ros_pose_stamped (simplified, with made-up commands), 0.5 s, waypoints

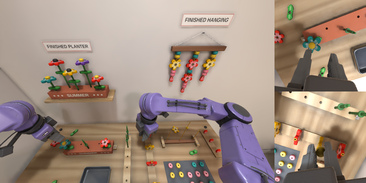R 350 -100 196, -6 13 -99, 95 31 -1, 17. L 432 301 210, 16 -8 -98, -67 -74 -5, 32. Base. Camera 135 -20 644, 78 -18 -60, -22 -97 0
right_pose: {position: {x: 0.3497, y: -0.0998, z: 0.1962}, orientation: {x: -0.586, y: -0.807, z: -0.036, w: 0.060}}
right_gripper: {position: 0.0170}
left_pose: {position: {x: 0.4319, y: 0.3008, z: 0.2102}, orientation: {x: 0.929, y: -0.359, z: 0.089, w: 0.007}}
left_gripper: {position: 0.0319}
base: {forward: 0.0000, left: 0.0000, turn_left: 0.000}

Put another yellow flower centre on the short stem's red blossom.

right_pose: {position: {x: 0.3862, y: 0.0562, z: 0.2159}, orientation: {x: -0.674, y: -0.735, z: -0.046, w: 0.055}}
right_gripper: {position: 0.0000}
left_pose: {position: {x: 0.5375, y: 0.3393, z: 0.0900}, orientation: {x: 0.918, y: -0.364, z: 0.160, w: 0.006}}
